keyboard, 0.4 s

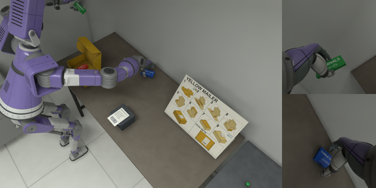R 47 1198 1074, 22 97 -10, 39 0 92, 79, tips 15 0 125, 21 94 125, 4 94 125, -13 94 121. L -451 905 1442, 40 87 29, -70 50 -51, 35, tips 15 -20 124, 21 -70 126, 4 -71 125, -13 -70 122. Base. Camera 2026, 0 81 59, 100 0 0

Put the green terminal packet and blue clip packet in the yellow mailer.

R> d3 f11 s1 L> x15
